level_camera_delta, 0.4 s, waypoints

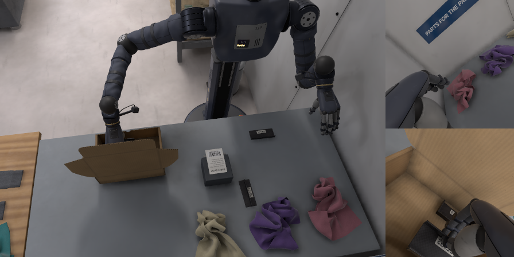R -283 1129 533, 0 100 0, 15 0 -99, 0, tips 15 39 124, 21 52 125, 4 51 125, -12 51 122, -28 49 109. L 524 943 573, 4 97 -25, -15 26 95, 96, tips 15 12 123, 21 -106 124, 4 -106 125, -13 -107 122, -28 -104 102. Base. Camera 1196, 2 87 49, 100 -3 0

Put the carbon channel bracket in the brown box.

R500519503500500500501t502520493i499487494m500494497r500499500l500500500 L500500500 B500500500
